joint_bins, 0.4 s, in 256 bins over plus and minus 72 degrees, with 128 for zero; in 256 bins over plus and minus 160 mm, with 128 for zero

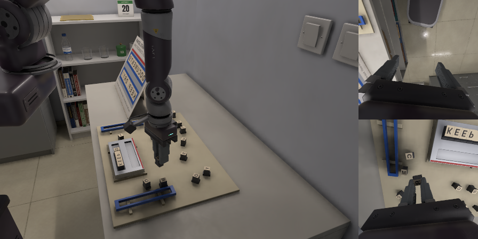R joints 97 44 33 102 -2 0 -39, 23 -499 905, 0 0 -100, 83 55 0, 17. L joints -35 23 34 99 0 24 35, 350 -16 1031, 0 0 -100, 0 100 0, 94. Torso joints 861. Base. Camera -559 -495 1381, 86 -8 -51, -9 -100 2

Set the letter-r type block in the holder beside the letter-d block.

100 123 139 151 129 100 103 33 128 127 131 126 128 128 128 255 130 128 128 128
